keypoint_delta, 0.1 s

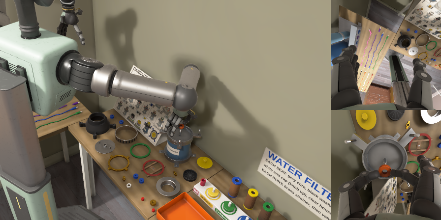R 151 1004 1204, 0 100 1, -77 0 -64, 23, tips 0 -23 130, 23 77 145, 0 17 131, -23 77 145. L -437 729 1539, 0 100 -1, 86 0 -50, 126, tips 0 76 145, 23 -74 147, 0 -74 147, -23 -74 147. Base. Camera 1201, 4 60 80, 100 -7 0

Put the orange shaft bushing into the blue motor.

R502510499486500492509500512t500515491i500500500m500477486r500500500 L500500500 B500500500
